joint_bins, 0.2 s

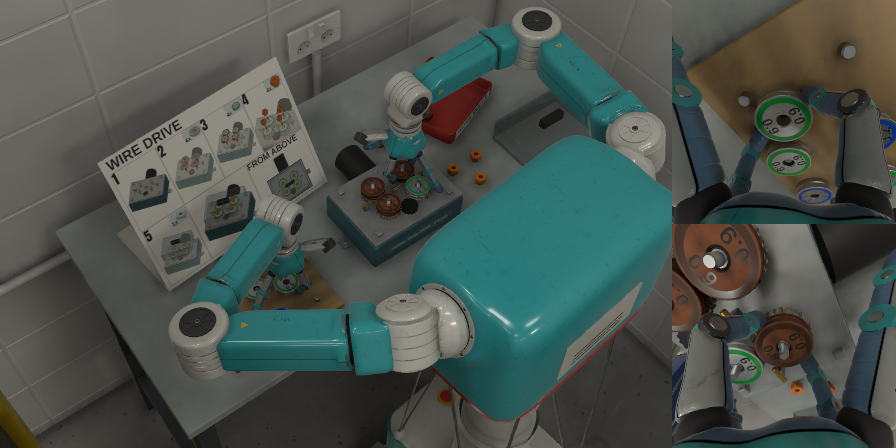R joints 86 37 -73 104 -90 88 -15, 409 -71 97, 0 0 -100, 17 -99 0, 47, tips 0 -30 124, 92 0 112, 0 30 123, -92 0 112. L joints 63 65 -68 120 -100 83 -99, 393 255 26, 1 0 -100, -97 -23 0, 47, tips 0 30 124, 96 0 109, 0 -31 123, -96 0 108. Torso joints 405. Base. Camera -376 769 1453, 46 -38 -80, -66 -75 -1

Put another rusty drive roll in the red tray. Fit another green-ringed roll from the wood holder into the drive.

128 128 128 128 128 128 128 57 128 142 120 125 128 131 128 109 117 131 128 131 128 128 128 128 128 128 128 60 128 113 121 126 128 130 128 147 118 130 128 130 128 128 128 128
